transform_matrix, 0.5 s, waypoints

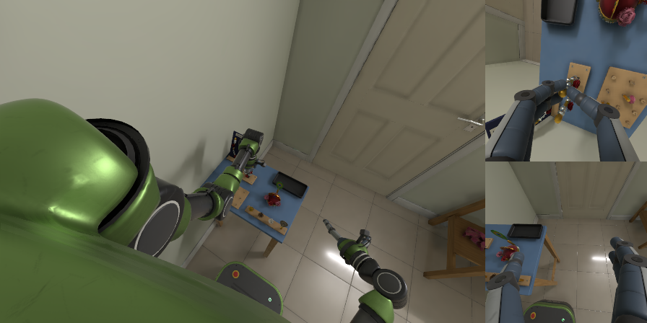R 465 -189 275, 76 11 -64, 14 -99 0, 126, tips 0 -75 146, 12 74 147, -12 74 147. L 589 295 154, 31 1 -95, -95 -8 -31, 1, tips 0 9 145, 12 -8 146, -12 -12 146. Base. Head 32 56. Camera 92 39 1024, 47 30 -83, 54 -84 0
right matrix: 0.636 0.144 0.758 0.465 0.093 -0.990 0.110 -0.189 0.766 0.001 -0.643 0.275; gripper: 0.126; thumb: 0.000 -0.075 0.146; index: 0.012 0.074 0.147; middle: -0.012 0.074 0.147
left matrix: 0.081 -0.947 0.311 0.589 -0.997 -0.081 0.012 0.295 0.014 -0.311 -0.950 0.154; gripper: 0.001; thumb: 0.000 0.009 0.145; index: 0.012 -0.008 0.146; middle: -0.012 -0.012 0.146
base: 0.000 0.000 0.000
head: 0.567 0.972

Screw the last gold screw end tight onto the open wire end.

right matrix: 0.636 0.144 0.759 0.465 0.093 -0.990 0.110 -0.189 0.766 0.001 -0.642 0.275
left matrix: -0.900 -0.417 0.130 0.593 -0.437 0.855 -0.280 0.303 0.006 -0.308 -0.951 0.154; gripper: 0.000; thumb: 0.000 0.003 0.143; index: 0.012 -0.006 0.145; middle: -0.012 -0.008 0.145
head: 0.566 0.972
